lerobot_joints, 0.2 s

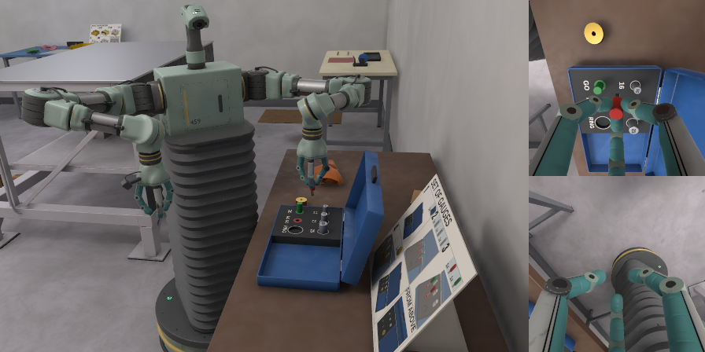R joints 110 52 -116 126 -113 89 44, 398 -248 133, 0 -1 -100, -100 0 0, 35, tips 0 -26 146, 23 13 147, -22 13 147. L joints 89 49 -88 115 -126 111 117, 446 227 138, 0 0 -100, 6 100 0, 14, tips 0 15 146, 13 -8 146, -13 -8 146. Torso joints 349. Base. Camera 1591 -392 735, -85 34 -40, 39 92 -4
{"right_j1.pos": 109.5, "right_j2.pos": 52.4, "right_j3.pos": -116.1, "right_j4.pos": 125.9, "right_j5.pos": -113.0, "right_j6.pos": 89.3, "right_j7.pos": 44.0, "right_grip.pos": 25, "right_thumb_x.pos": 0.0, "right_thumb_y.pos": -25.5, "right_thumb_z.pos": 146.3, "right_index_x.pos": 22.7, "right_index_y.pos": 12.5, "right_index_z.pos": 146.9, "right_middle_x.pos": -22.2, "right_middle_y.pos": 12.5, "right_middle_z.pos": 146.8, "left_j1.pos": 89.2, "left_j2.pos": 48.5, "left_j3.pos": -88.3, "left_j4.pos": 115.4, "left_j5.pos": -126.4, "left_j6.pos": 111.4, "left_j7.pos": 117.1, "left_grip.pos": 10, "left_thumb_x.pos": 0.0, "left_thumb_y.pos": 14.7, "left_thumb_z.pos": 146.1, "left_index_x.pos": 13.1, "left_index_y.pos": -7.7, "left_index_z.pos": 145.7, "left_middle_x.pos": -12.8, "left_middle_y.pos": -7.5, "left_middle_z.pos": 146.0, "t1.pos": 349.0, "forward.pos": 0.0, "left.pos": 0.0, "turn_left.pos": 0.0}

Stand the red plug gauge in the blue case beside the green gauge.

{"right_j1.pos": 109.5, "right_j2.pos": 52.4, "right_j3.pos": -116.0, "right_j4.pos": 126.0, "right_j5.pos": -113.0, "right_j6.pos": 89.3, "right_j7.pos": 44.0, "right_grip.pos": 25, "right_thumb_x.pos": 0.0, "right_thumb_y.pos": -25.6, "right_thumb_z.pos": 146.3, "right_index_x.pos": 22.7, "right_index_y.pos": 12.6, "right_index_z.pos": 147.0, "right_middle_x.pos": -22.0, "right_middle_y.pos": 12.5, "right_middle_z.pos": 146.8, "left_j1.pos": 87.3, "left_j2.pos": 39.7, "left_j3.pos": -88.0, "left_j4.pos": 109.9, "left_j5.pos": -128.0, "left_j6.pos": 110.7, "left_j7.pos": 120.8, "left_grip.pos": 0, "left_thumb_x.pos": 0.0, "left_thumb_y.pos": 10.2, "left_thumb_z.pos": 143.9, "left_index_x.pos": 7.7, "left_index_y.pos": -4.7, "left_index_z.pos": 143.3, "left_middle_x.pos": -6.8, "left_middle_y.pos": -3.6, "left_middle_z.pos": 142.9, "t1.pos": 349.0, "forward.pos": -0.1, "left.pos": 0.1, "turn_left.pos": 0.0}
